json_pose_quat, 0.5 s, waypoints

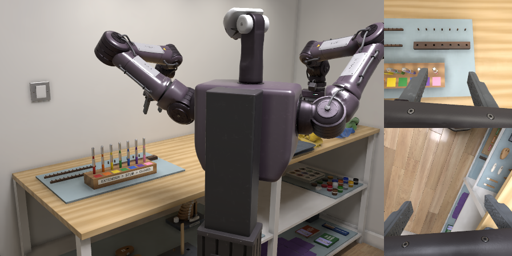R 490 -149 279, 0 0 -100, 0 100 0, 110. L 357 504 291, 29 44 -85, 84 -55 0, 60. Base. Camera -1082 -291 621, 89 38 -24, 39 -92 0
{"right": {"position": [0.490, -0.149, 0.279], "rotation": [0.001, 0.000, -1.000, 0.001], "gripper": 0.110}, "left": {"position": [0.357, 0.504, 0.291], "rotation": [0.130, -0.846, -0.458, -0.241], "gripper": 0.060}, "base": [0.000, 0.000, 0.000]}

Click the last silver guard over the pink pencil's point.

{"done": true}
